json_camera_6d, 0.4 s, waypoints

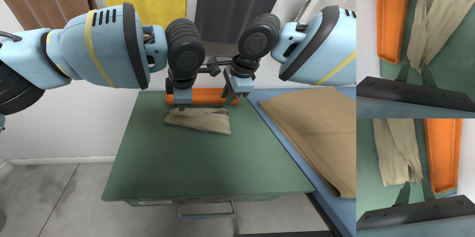R 177 -72 441, -1 52 85, -3 -85 52, 30. L 12 -55 418, 1 38 93, 1 93 -38, 30. Base. Head 0 45. Camera 1152, 0 -71 -71
{"right": {"position": [0.177, -0.072, 0.441], "rotation": [-0.999, 0.022, -0.023, -0.031, -0.854, 0.519], "gripper": 0.030}, "left": {"position": [0.012, -0.055, 0.418], "rotation": [1.000, -0.017, -0.003, 0.015, 0.926, -0.378], "gripper": 0.030}, "base": [0.000, 0.000, 0.000], "head": [-0.002, 0.785]}

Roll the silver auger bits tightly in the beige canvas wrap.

{"right": {"position": [0.192, -0.061, 0.469], "rotation": [-0.999, 0.028, -0.020, -0.035, -0.818, 0.575], "gripper": 0.030}, "left": {"position": [-0.018, -0.037, 0.429], "rotation": [1.000, -0.016, 0.000, 0.015, 0.958, -0.287], "gripper": 0.030}, "base": [0.000, 0.000, 0.000], "head": [-0.003, 0.783]}
